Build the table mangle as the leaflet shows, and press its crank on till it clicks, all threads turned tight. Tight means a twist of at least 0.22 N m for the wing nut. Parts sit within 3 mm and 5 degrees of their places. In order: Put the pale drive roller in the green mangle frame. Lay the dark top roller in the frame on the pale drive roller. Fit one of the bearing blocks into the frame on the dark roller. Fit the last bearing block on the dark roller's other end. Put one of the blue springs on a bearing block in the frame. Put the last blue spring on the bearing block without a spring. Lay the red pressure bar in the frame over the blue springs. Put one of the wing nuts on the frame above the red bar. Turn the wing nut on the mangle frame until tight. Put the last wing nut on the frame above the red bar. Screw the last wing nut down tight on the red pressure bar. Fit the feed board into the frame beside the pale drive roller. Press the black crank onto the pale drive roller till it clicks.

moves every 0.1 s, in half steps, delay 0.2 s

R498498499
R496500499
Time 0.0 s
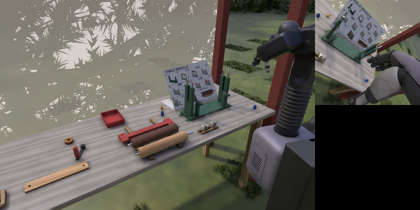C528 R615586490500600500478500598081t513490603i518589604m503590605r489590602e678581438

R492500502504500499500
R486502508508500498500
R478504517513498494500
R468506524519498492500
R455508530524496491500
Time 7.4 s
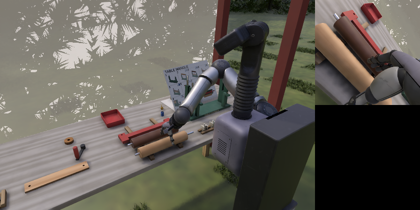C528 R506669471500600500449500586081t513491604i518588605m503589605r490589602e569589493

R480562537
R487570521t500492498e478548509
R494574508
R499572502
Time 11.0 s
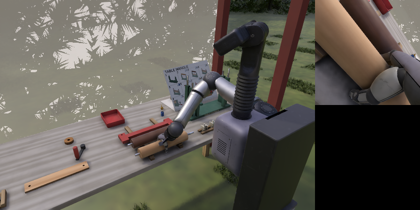C528 R501693480500600500449500586042t513512604i518565605m504567605r490568602e562603495

Rm500495500r500495500
Rm500495500r500495500
Rm500495500r500495500
Rm500495500r500495500
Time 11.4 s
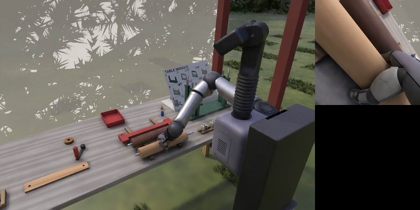C528 R501693480500600500449500586040t513512604i518567605m504561605r490562602e562603495

Rm500495500r500495500
Rm500495500r500499500
Rm500495500r500501500
Rm500495500
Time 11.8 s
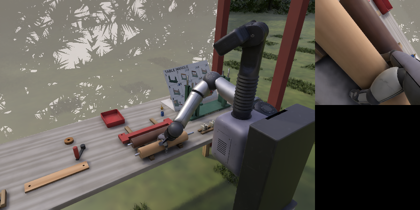C528 R501693480500600500449500586037t513511604i518567605m504554605r490557602e562603495

Rm500497500
Rt501519497i499491499m500495498r500497499
Rt503536489i499481496m500491495r500495499
Rt505545480i499475492m500487492r500493498
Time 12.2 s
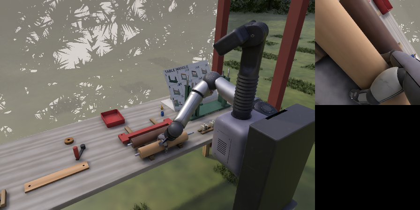C528 R501693480500600500449500586035t513511604i518566605m504552606r490558602e562603495

R499488498t504538483i500480494m501486493r501493498
R499470498t503534485i500483496r501492498
R506452500i500485497
R519440507
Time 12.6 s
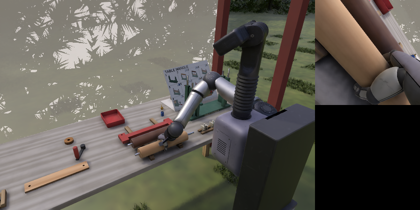C528 R501692479500600500448500586019t514522602i517557602m504549603r490555601e562603495

R539428520e557456516
R563420535
R583410552
R594406568
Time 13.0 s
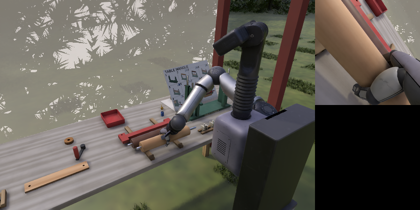C528 R505683482500600500449500586020t514521602i517557603m505549603r490555601e567597496

R596404578
R594406584t502536484m499489495r500493498e661464502
R592408589e663484493
R587408595
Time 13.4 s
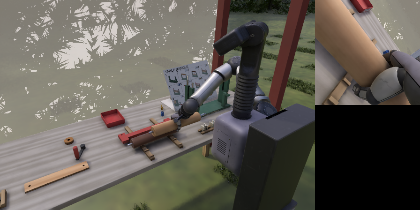C528 R521667494499600500449500586020t514521602i517557603m505549603r490555601e590586500

R584410600
R582412601
R580414605
R578416608e585534477
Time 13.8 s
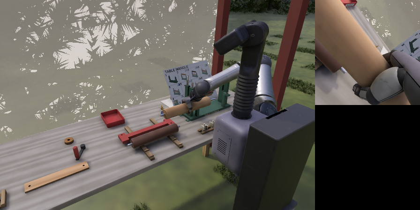C528 R536652511499600500449500586020t514521602i517557603m503549603r489554601e618585497

R575420611t501535485
R574424614
R571426617
R571428619
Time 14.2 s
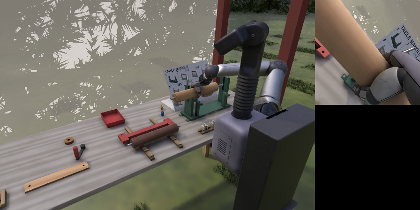C528 R550639531499600500449500586020t514521602i517557603m503549603r489554601e635590493

R570434621
R569438625
R565448627e469502522
R561458628
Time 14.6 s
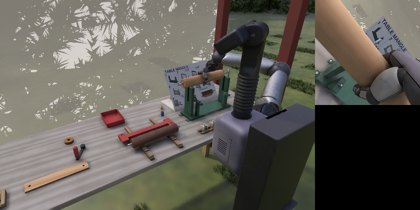C528 R563628552499600499449500586020t514521602i517557603m503549603r489554601e639592492

R554476615
R544492597
R531512574
R519528551
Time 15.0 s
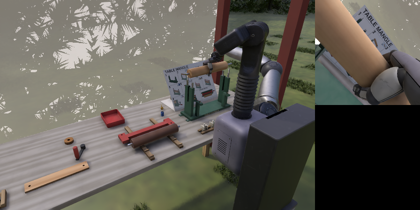C528 R574623575499600499449501586020t514521602i517557603m503549603r489554601e632593496

R511544530t500535485m501490496r501493498
R507552515
R503544503
hold
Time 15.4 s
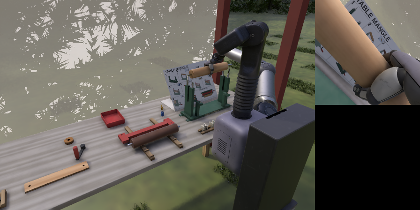C528 R577629584500600500449500586020t513521602i517557603m504549603r490554601e626595500

R499502496
hold
hold
hold
hold
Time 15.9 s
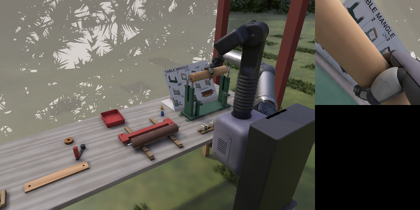C528 R578634585500600500449500586020t512521602i517557603m505549603r490554601e627597501

R498490492
hold
hold
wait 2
R501504498504500493500
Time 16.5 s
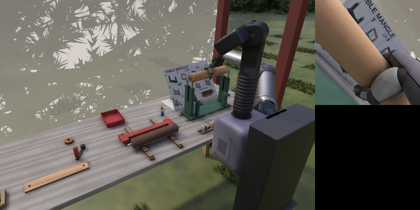C528 R578634585500600500449500586020t512521602i517557603m505549603r490554601e627597500

R502518499507502488500
R502526499508500485500t503535485r500492497
R499522498505500490500
R498518494501500498500
R496514493499500504500
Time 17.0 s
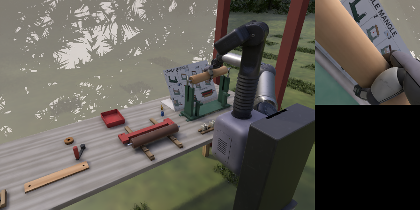C528 R578638585505600503449500586020t512521602i517557603m505549603r490554601e627597500

R496516493496500507500
R496518495495500510500
R499524496
R499530496497500505500e507524504
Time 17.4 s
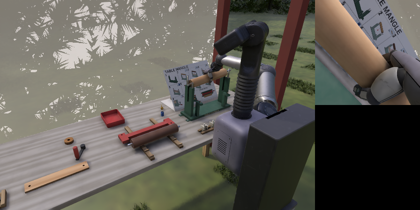C528 R578642585505600502449500586020t513521602i517557603m505549603r489554601e628599501

R501540496e508526506
R501554496501500502500e509526503
R501572498
R501584498
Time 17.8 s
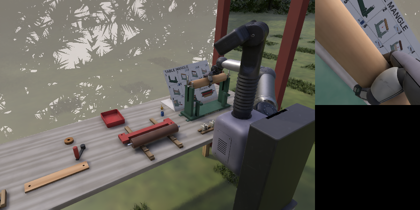C528 R578649585501600500449501586020t512521602i517557603m505549603r489554601e629602502

R499586496
R499578496
R501558496
R501536496
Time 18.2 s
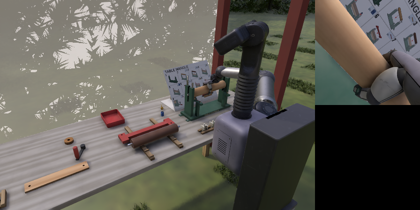C528 R578664585500600500449500586020t512521602i517557603m505549603r489554600e629607503

R501516496
hold
hold
hold
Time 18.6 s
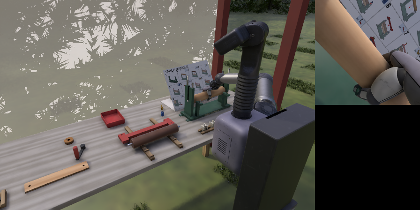C528 R578673585500600500449500586020t512521602i517557603m505549603r489554600e628610504

hold
hold
R499494498
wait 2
R499500498t502527491i500489498m499492498r501494498
Rt500510498i500496499m500497499r500498499
Rt500499500i500501500m500501500r500501500
Rt500499500i500502500m501502499r500502500
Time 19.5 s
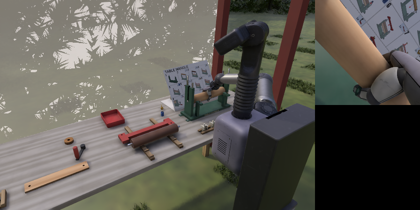C528 R578673585500600500449500586021t513520602i517557603m504549604r490554600e628610504

Rt500499500i500503501m501503500r500503500
Rt500498500i500503501m501504500r500504500
Rt500488501i500514502m500521501r500515501
Rt500476501i500527500m499526501r500521502
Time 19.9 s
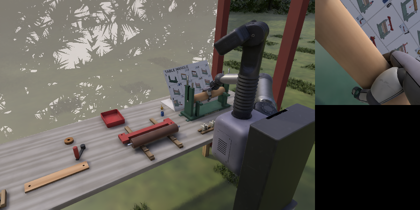C528 R578673585500600500449500586028t513516602i517561604m505552604r489557600e628610504

Rt500481501i500525499m499521501r500517501
Rt500492500i501514498m499513500r500512500
Ri500498500m499506500
Ri500493502r500504500
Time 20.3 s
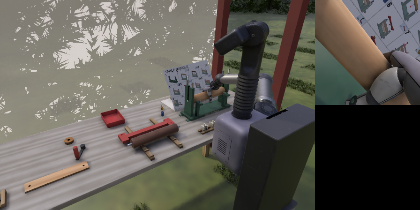C528 R578674585500600500449500586074t512496604i517588604m504577605r489577602e628610504

R499492498i500494501
R499474496t500500501
R499452496
R499424496
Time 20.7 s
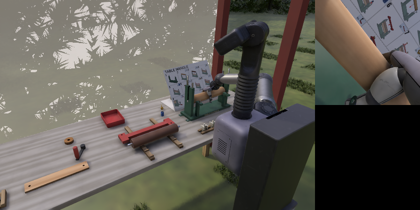C528 R578673585500600500449500586072t512497604i517582605m504581605r489582602e628610504

R498406494e510474491
R500408485e517476487
R500424471
R495440447
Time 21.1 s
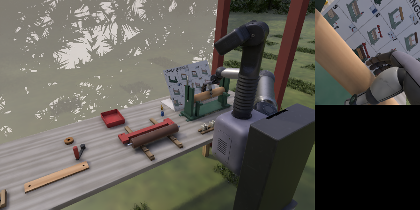C528 R578660585500600500449500586072t512497605i518581605m504581605r489582602e629606503

R490454424
R479468396
R468484374
R452498362e549510469
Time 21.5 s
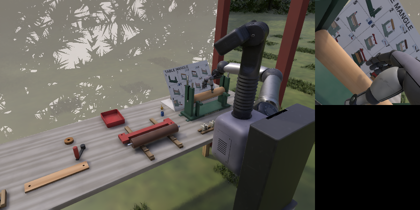C528 R577650575500600500449500586072t512497605i518581605m504581605r489582602e635602498

R441508361e535510477
R431514366e512500490
R422520371e492488502
R413524376498502501500e469472514
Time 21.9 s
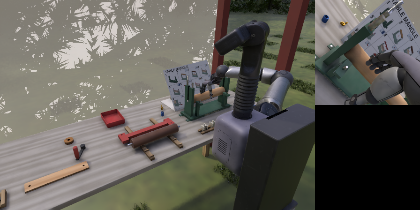C528 R569650552500600501449499586072t512497605i518581605m504581605r489582602e645603492

R406526382e447462524
R401526388e423452529
R397528393e403450533
R390528397e383452533
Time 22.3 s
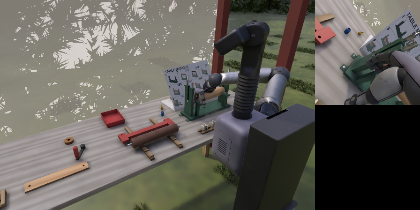C528 R554654531500600500450500587072t512497605i518581605m504581605r489582602e640599494

R387528402e364458528
R382526406e354468521
R379526411e347478513
R376526414e342492502
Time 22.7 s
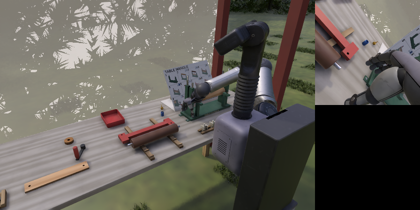C528 R535659513501600500450500587072t512497605i518581605m504581605r489582602e621590500

R373526419e345502490
R373524425e352512480
R379522432e364518470
R399516443e391520470
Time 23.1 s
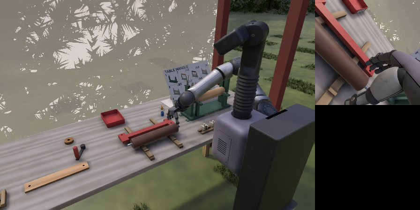C528 R513664499501600500450500587072t512497605i518581605m504581605r489582602e593587501

R423512458e422520476
R455506476
hold
hold
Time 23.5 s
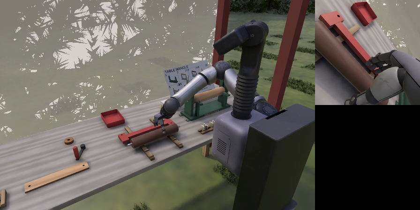C528 R496667489501600500450500587072t512497605i518581605m504581605r489582602e573591496

R499498498
hold
R498500501
R491512517
R480524537
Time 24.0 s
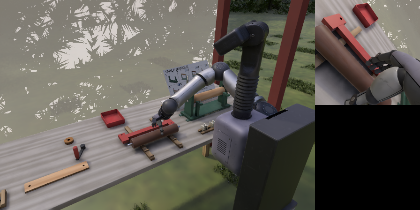C528 R494667489500600500450500587072t512497605i518581605m503581605r489582602e570591495

R473540550
R471550550502498499500
R480562537e480548508
R488572522
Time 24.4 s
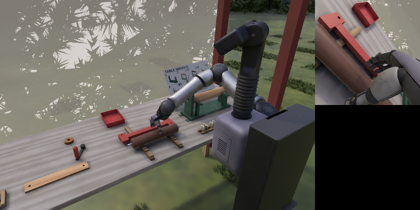C528 R492671494500600500450500587072t512497605i518581605m503581605r489582602e569594496

R497576509
R499570502
R499558498
R499544498
